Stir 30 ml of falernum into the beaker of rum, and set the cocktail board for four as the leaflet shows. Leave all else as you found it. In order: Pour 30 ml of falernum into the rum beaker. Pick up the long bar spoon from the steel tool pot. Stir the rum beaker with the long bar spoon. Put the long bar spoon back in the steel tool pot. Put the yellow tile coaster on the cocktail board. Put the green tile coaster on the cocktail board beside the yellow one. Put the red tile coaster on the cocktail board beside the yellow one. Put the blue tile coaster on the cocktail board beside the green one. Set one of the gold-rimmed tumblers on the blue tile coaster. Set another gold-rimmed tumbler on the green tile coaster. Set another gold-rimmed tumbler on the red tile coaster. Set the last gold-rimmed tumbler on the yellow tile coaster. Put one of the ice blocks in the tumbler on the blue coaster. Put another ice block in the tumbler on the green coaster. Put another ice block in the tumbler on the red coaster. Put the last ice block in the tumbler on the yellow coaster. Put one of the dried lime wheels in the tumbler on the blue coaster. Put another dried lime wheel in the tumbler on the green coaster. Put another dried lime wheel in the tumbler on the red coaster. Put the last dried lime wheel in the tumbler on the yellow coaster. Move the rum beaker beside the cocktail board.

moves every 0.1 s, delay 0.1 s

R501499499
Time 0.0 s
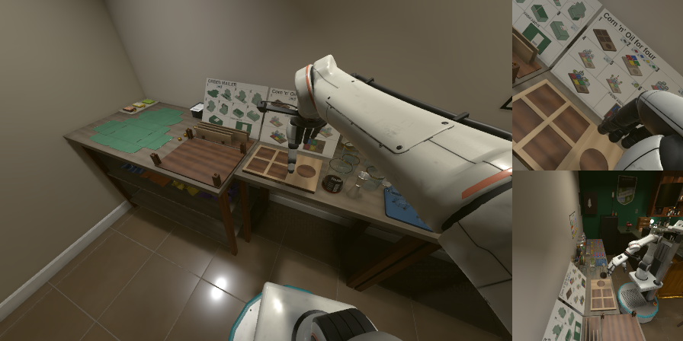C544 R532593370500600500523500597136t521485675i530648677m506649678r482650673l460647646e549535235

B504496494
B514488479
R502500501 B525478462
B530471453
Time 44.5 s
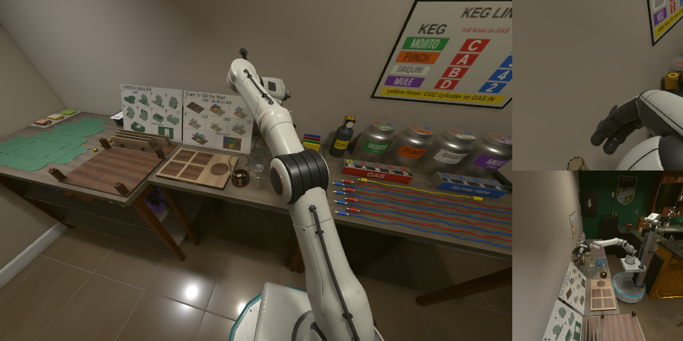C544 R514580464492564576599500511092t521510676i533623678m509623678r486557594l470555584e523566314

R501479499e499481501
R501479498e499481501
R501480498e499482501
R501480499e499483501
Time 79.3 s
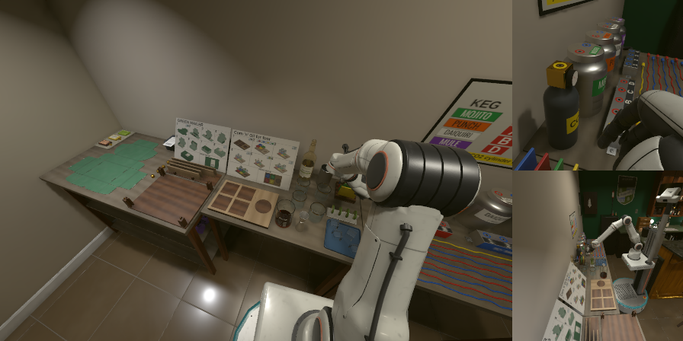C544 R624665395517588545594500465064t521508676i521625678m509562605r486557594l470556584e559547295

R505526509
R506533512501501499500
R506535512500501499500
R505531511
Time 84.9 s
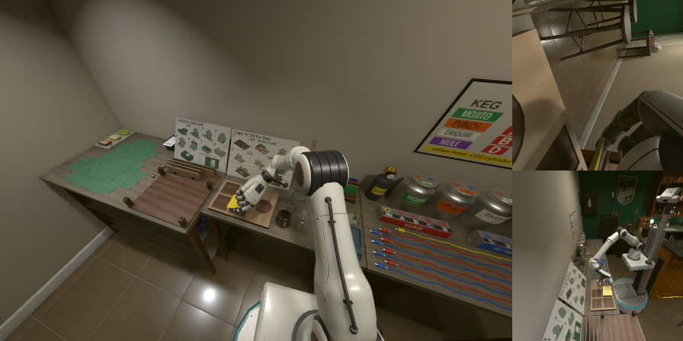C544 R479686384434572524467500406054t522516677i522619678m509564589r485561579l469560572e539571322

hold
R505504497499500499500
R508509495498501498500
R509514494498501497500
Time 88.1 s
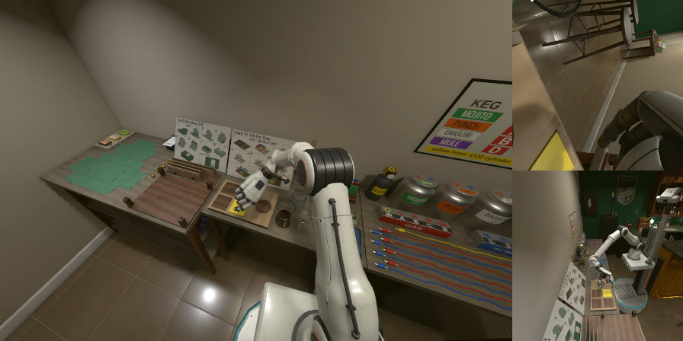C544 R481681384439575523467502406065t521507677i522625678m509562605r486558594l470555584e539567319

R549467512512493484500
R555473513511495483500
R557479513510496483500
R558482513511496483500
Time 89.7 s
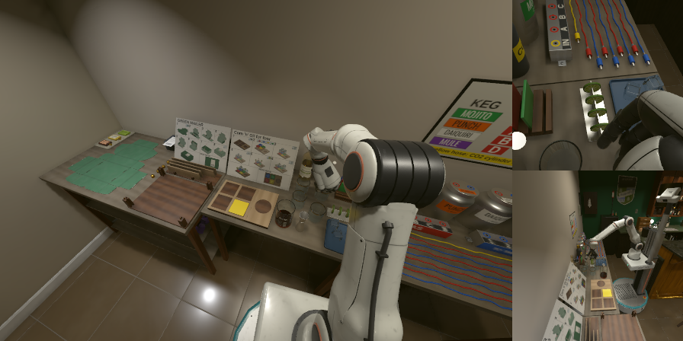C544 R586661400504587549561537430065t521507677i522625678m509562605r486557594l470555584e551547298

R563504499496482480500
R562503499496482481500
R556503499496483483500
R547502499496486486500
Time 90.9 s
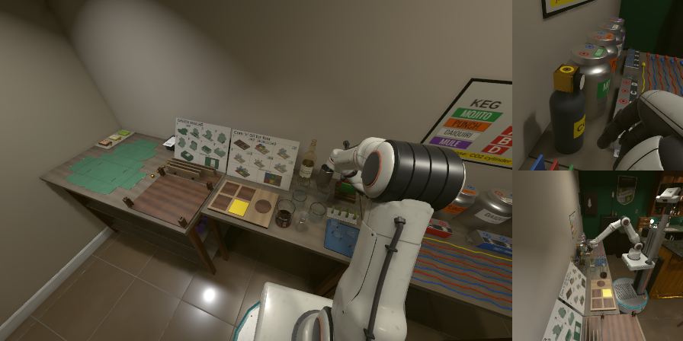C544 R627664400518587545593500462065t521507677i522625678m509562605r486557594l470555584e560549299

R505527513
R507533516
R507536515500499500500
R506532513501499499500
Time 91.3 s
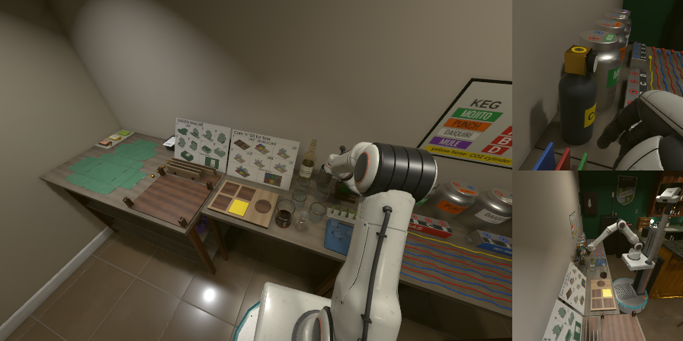C544 R629677406518588544593500462065t521507677i522625678m509562605r486557594l470555584e563557308

R504523510
R502515506
R501506503
R501502500
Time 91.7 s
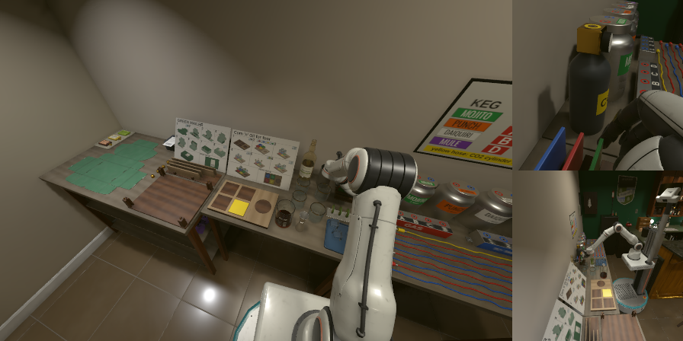C544 R631687410518587545593500463065t521507677i522625678m509562605r486557594l470555584e565564315

hold
hold
Rt500502500i500498500
Rt500504500i500496500
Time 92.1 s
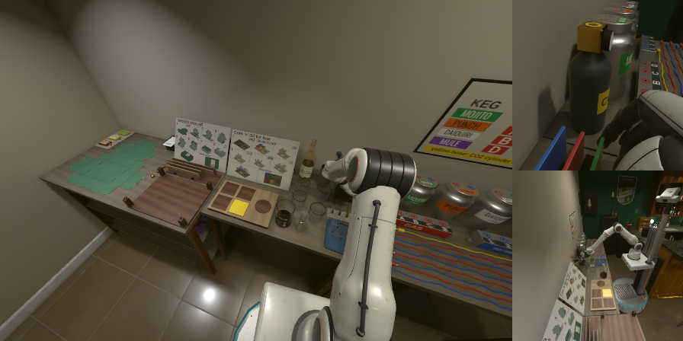C544 R631687411518587545593500463065t521507677i522625678m509562605r486557594l470555584e566565315

hold
Rt500504500i500496500
Rt500503500i500496500
Rt500503500i500496500
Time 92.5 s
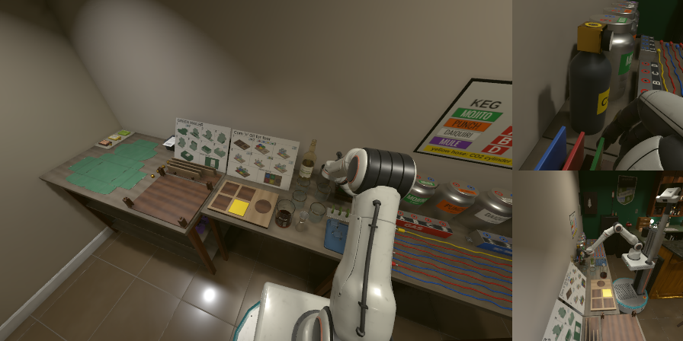C544 R631687411519587545593499463058t522511677i522620678m509562605r486557594l470555584e566565315

Rt500504500i500501500
Ri500496500
Rt500512499i500487499m500500496r500500497l501501497
Rt501519498i501478498r500500496l501501496
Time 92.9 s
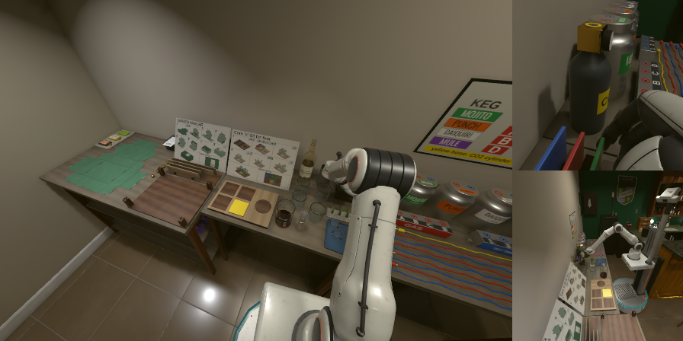C544 R631687411519587545593499463056t522513677i522620678m509562605r486557594l470555584e566565315

R500497499t501522498i502477498m500500495r500500496
R500489499t501524498i502475498m500500495r500500496l501501496
R500478499t501524498r500500496
R499465498m500500496r500501496l501501497
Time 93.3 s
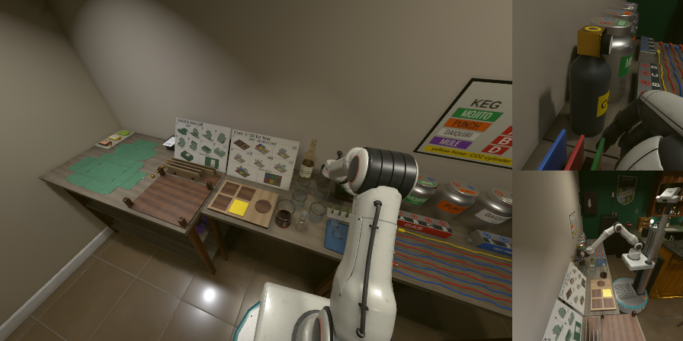C544 R631684411519587545593499463054t521514677i521617678m509562598r486558588l470557579e565564315

R495458496500500501500i502476497m500500496r500501496l500501497
R479459488500500504500
R461465479500500507500m500500496r500501496l500501497
R447474479500503509500m501500496r500501496l500501497
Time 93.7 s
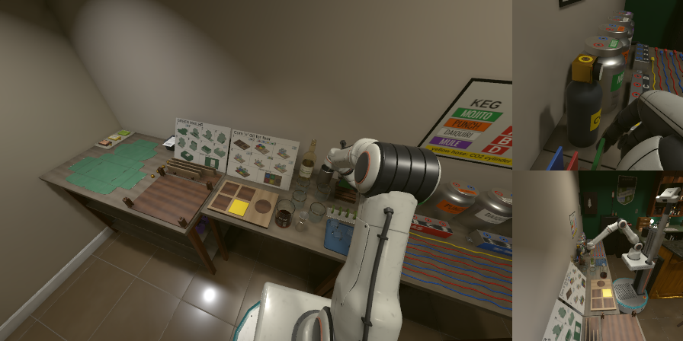C544 R624668407515588546593503463054t521514677i521617678m509562594r486558584l470558576e562555306

R440483486501507511500
R436490493501511514500m500501497r499501497l500501498
R435492498501514516500
R435494501501516518500
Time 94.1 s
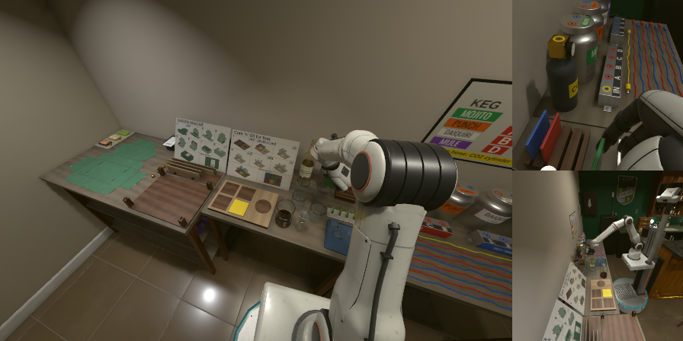C544 R598661402507588546585519451055t521514677i521617678m509563590r486559580l469559573e553547297

R434496503500517520500t502525497m500501500r500502499
R435498504499517521500
R434500505498518523500
R435502505496517523500
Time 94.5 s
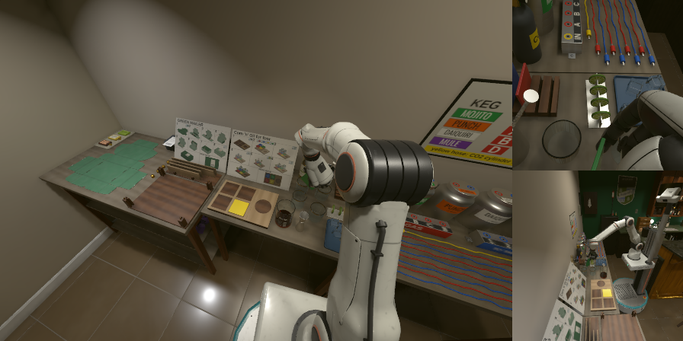C544 R569659403495588546561540431055t521514677i521617678m509564589r486561579l469560572e548547298

R436503505495516523500
R435505505493516524500
R436507505492515524500
R438509505491514524500
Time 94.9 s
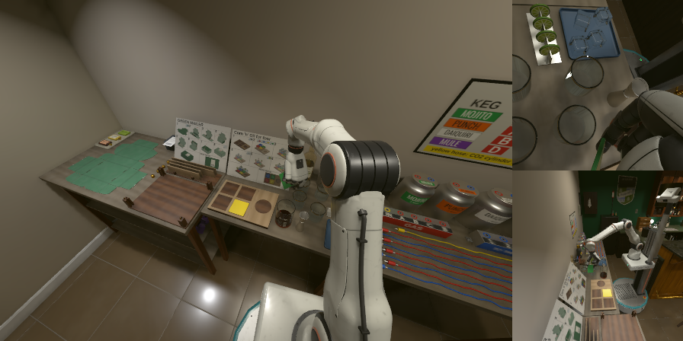C544 R540661405479588542526546415055t521514676i521617678m509564589r486561579l469560572e545553306

R438510505490513525500
R438511505488513525500
R438513505487513526500
R442518505485513526500
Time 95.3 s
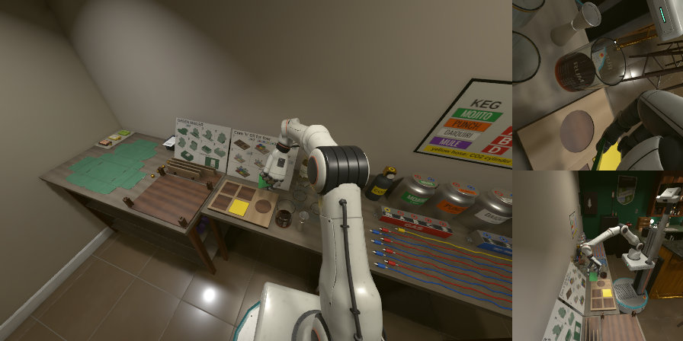C544 R515665406460585534496536407055t522514676i521617678m509564589r486561579l469560572e543563317

R448523504484513526500
R464531503486511522500
R481536501490508516500
R493532499495505509500
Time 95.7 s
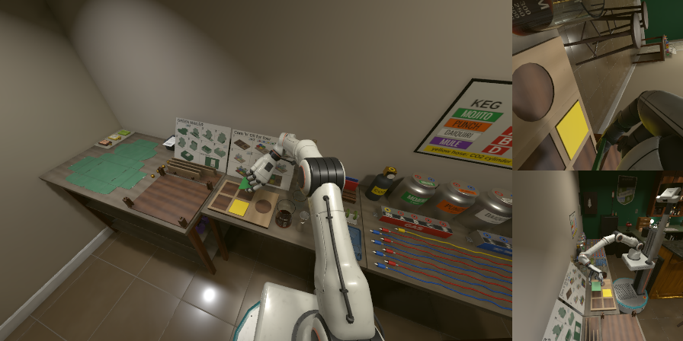C544 R491676408438575524469504405055t522514676i521617678m509564589r486561579l469560572e543581329

R498522499499502504500
R500511498t500525498
hold
hold
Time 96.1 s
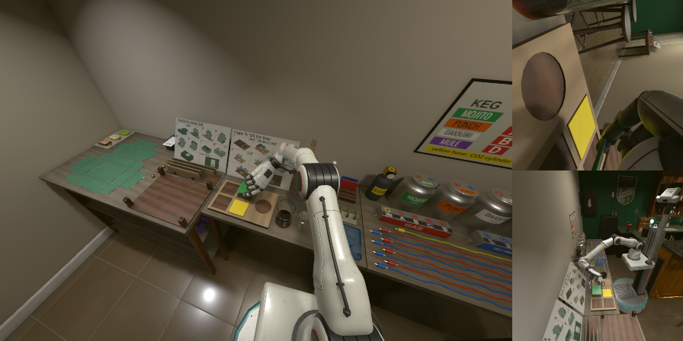C544 R489685407434572523467500406055t522514677i521617678m509564589r486561579l469560572e544589332

hold
R501499499
hold
hold
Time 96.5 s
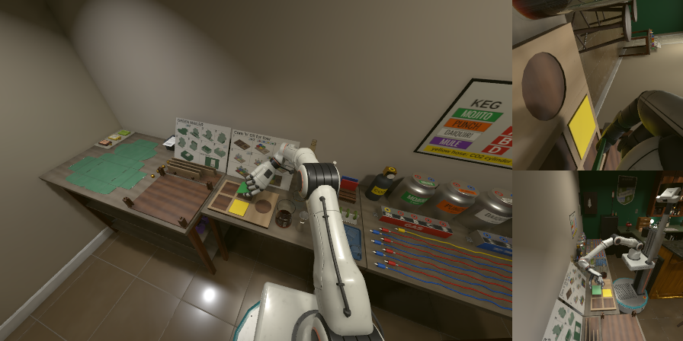C544 R489684408434572523466500406055t521514677i521617678m509564589r486561579l469560572e544589332

R502499499
hold
hold
hold
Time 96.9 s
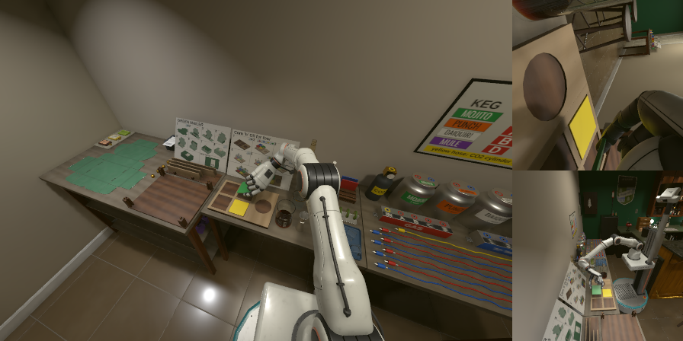C544 R490685408434572523466500406055t521514677i521617678m509564589r486561579l469560572e544589333

R501505498499500499500
R502512497499501497500
R502517497499501496500
R502516498500500497500
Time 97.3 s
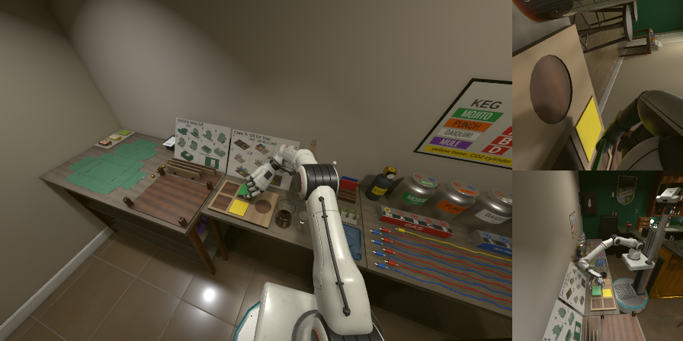C544 R490688407436574523466500406055t521514677i521617678m509564589r486561579l469560572e544590333

R501513498500500498500
R500509499
R497504500
R495500501
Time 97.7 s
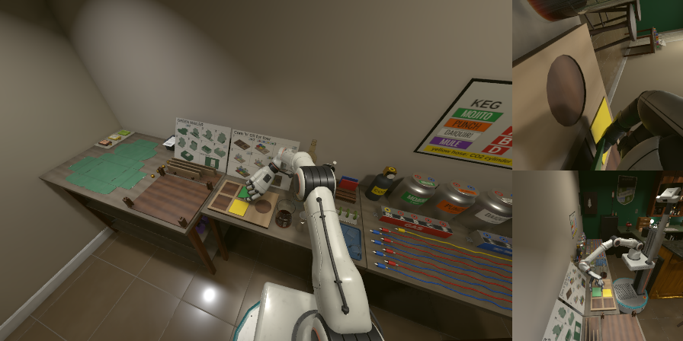C544 R490694407439576523466500406055t521514677i521617678m509564589r486561579l469560572e543593334

R495498501
R497499500
R498499500
hold
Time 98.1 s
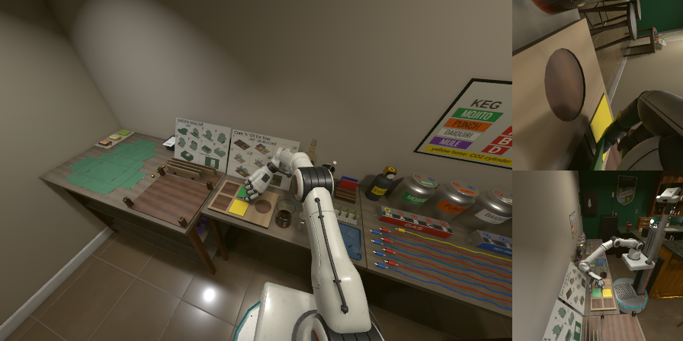C544 R488694408439576522466500406055t521514677i521617678m509564589r486561579l469560572e542595334

hold
hold
R501499499
hold
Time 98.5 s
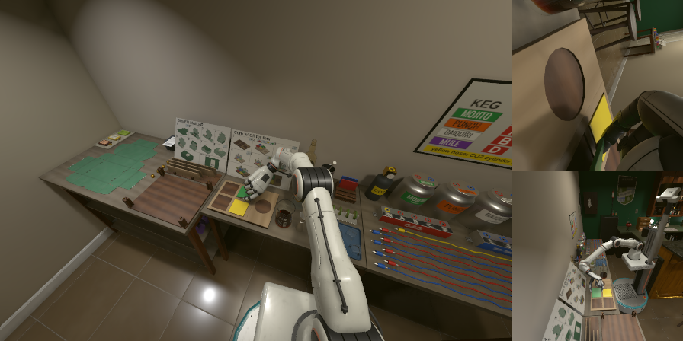C544 R488694408439576522466500406055t521514677i522616678m509564589r486561579l469560572e542595334

hold
hold
hold
hold
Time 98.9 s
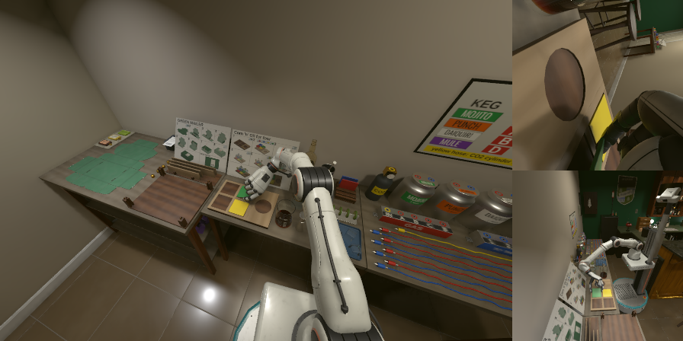C544 R489694408439576522466500406055t521514677i522616678m509564589r486561579l469560572e542595334

hold
hold
R501499499500500500500t500518499i501484499
Rt500505500i500495500
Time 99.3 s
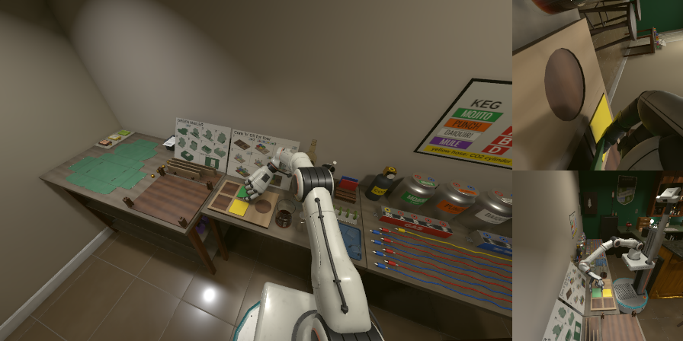C544 R489694408439576522466500406055t521514677i522617678m509564589r486561579l469560572e542595334

Rt500499500i500501500
Rt500499500i500501500
Rt500498500i500502500
Rt500498500i500502500r501500500l499500500
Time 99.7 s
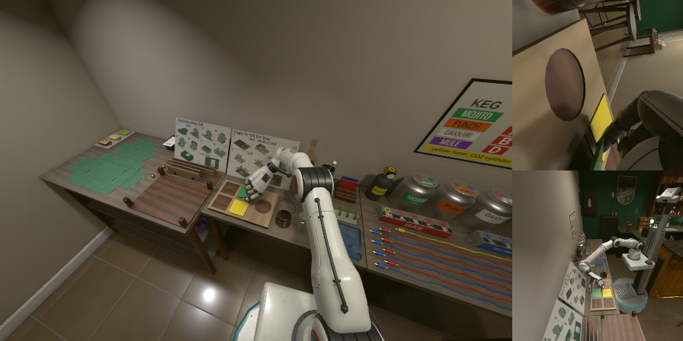C544 R489694408439576522466500406058t521512677i521618678m509564589r486561579l469560572e542595335

Rt500494500i500507500m500499503r501499502l499499502
Rt500496500i500506500m500499508r500498506l500498505
Rt500498500m500499508r499498505l502496506
Rm500500509r499498509l501499505
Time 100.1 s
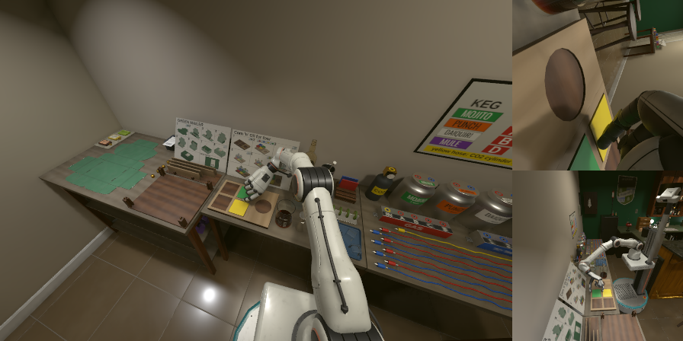C544 R489694408439576522466500406065t521507677i521624678m509563592r487560581l468558574e542595334

R500497499m500500508r499499506l501500502
R499489499m500499507r500500505l501500502
R499478499r500500503l500500502
R502464499500501501500r500500503l500500502
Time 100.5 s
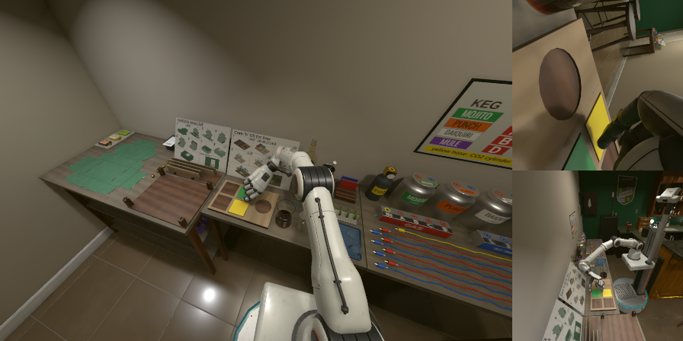C544 R488693408439576522466500406065t521507677i521625678m509562604r486558590l469557579e542594334

R509456498500504502500l500500502
R530460497499511506500r500499502l501500502
R549473495497517509500l501500502
R563486495497520509500l501500502
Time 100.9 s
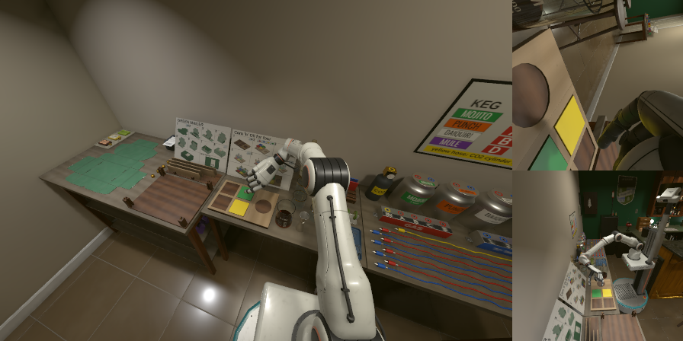C544 R497675408438573529455497411065t521507677i521625678m509562605r486557593l469557582e546581329

R564494494498520507500l500499502
R564498494499520506500
R562499493500520504500l500499501
R563499493501521503500
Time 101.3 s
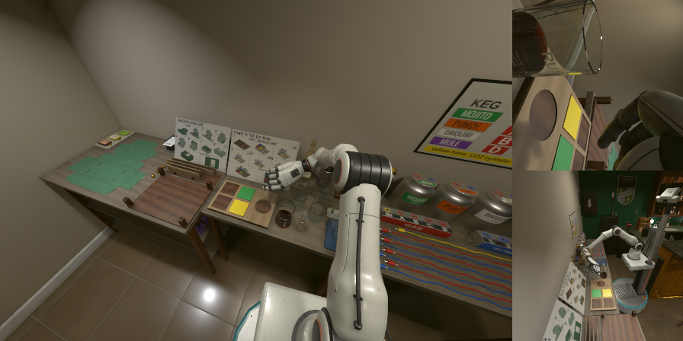C544 R524673407442567547430489429065t521507677i521625678m509562605r486557594l469556584e562572322

R561499493502521502500
R562500493502521501500
R561500492502521500500
R561500492503521500500
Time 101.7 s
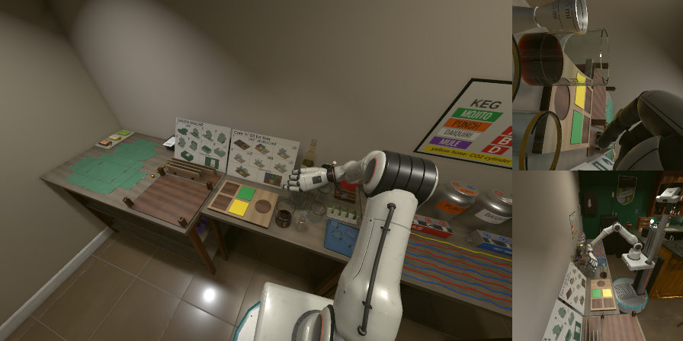C544 R552673406458564565412488454065t521507677i521625678m509562605r486557594l469555585e574565313

R560499493503521499500
R560500493503522498500
R560499492503522497500
R559499492503522496500
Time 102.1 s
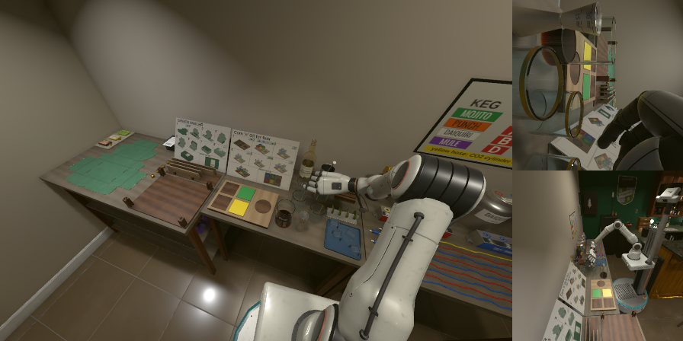C544 R580673404481561577402490485065t521507677i521625678m509562605r486557594l469555585e582561304

R559499493503522495500
R559499493503522495500
R557498493503521495500
R551498493502518495500
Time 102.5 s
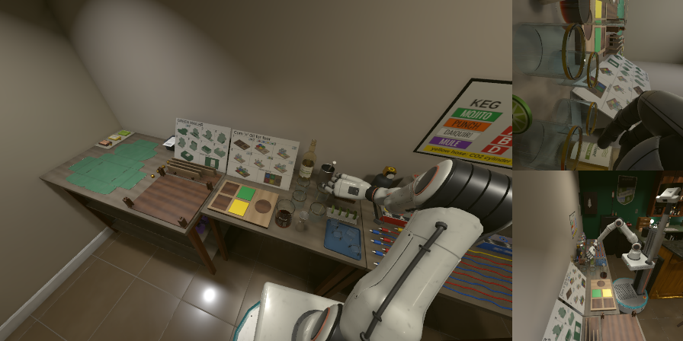C544 R607673402510557581401494516065t521507677i521625678m509562605r486557594l469555585e587558296

R544498494501516495500
R530498496501512496500
R517498498501507497500
R506498499500503498500
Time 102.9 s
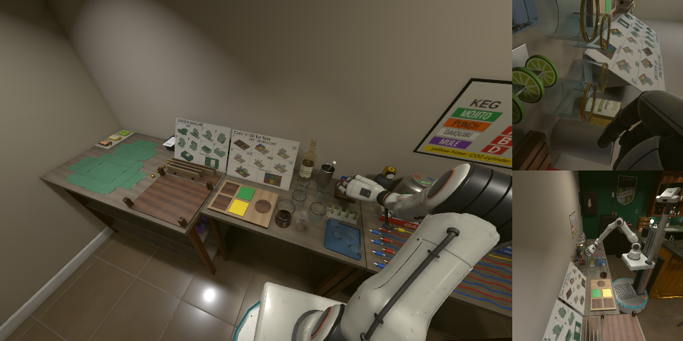C544 R626673400529555578407499536065t521507677i521625678m509562605r486557594l469555585e590557292

R501498500
hold
hold
hold
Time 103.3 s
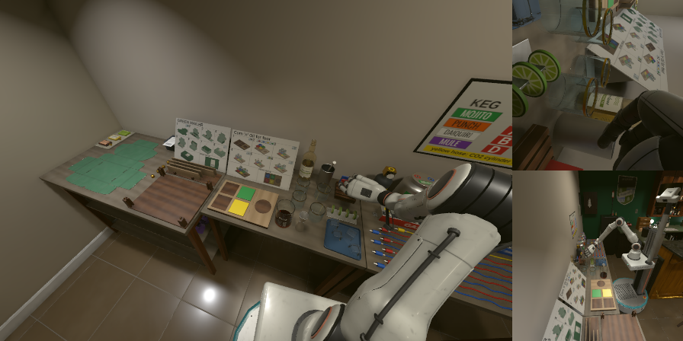C544 R627672400531555578407500537065t521507677i521625678m509562605r486557594l469555585e589557292

hold
R498499499
R497499499
hold
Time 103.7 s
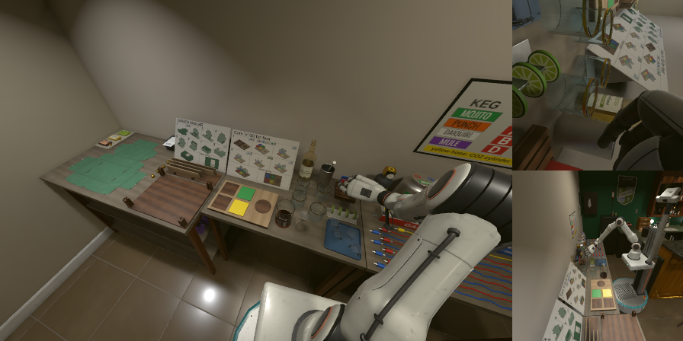C544 R626672400531555578407500537065t521507677i521625678m509562605r486557594l469555585e589556292

hold
R500499501
R502504505
R504510511
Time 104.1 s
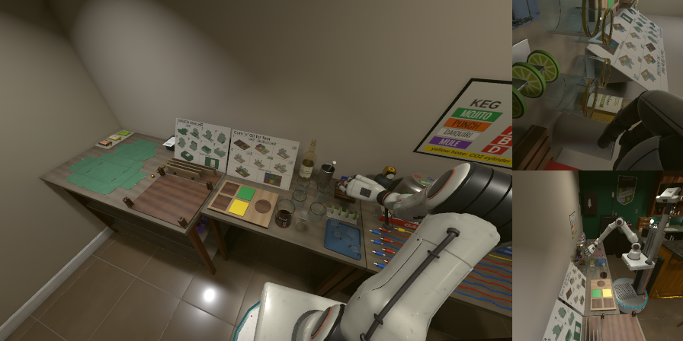C544 R626672400531555578407500537065t521507677i521625678m509562605r486557594l469555585e589556292

R507517519501501500500
R510521526
R510524526
R509521523
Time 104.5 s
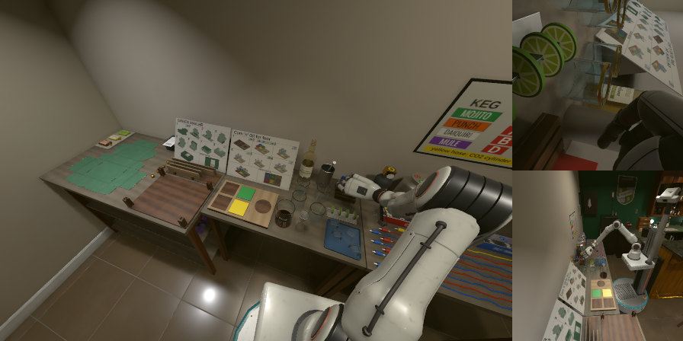C544 R630681410531555578407500538065t521507677i521625678m509562605r486557594l469555585e593564298

R507515517
R505510511
R502504504
hold
